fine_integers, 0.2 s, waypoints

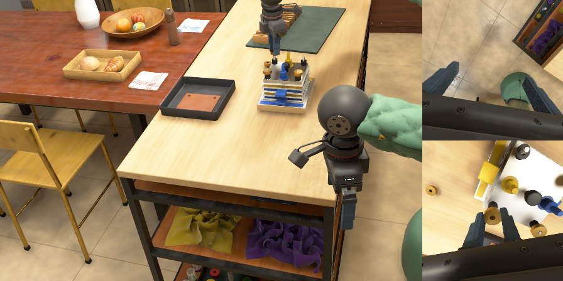R 730 -293 162, 0 -1 -100, -33 94 -1, 27. L 692 559 261, 0 0 -100, 0 -100 0, 110. Base. Camera 859 1207 927, 8 -80 -60, -99 0 -13
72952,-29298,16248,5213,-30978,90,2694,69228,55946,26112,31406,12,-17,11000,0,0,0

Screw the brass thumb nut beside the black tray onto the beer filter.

72981,-29395,15729,4949,-31057,-12,0,69226,55950,26109,31417,11,-20,11000,6,5,0
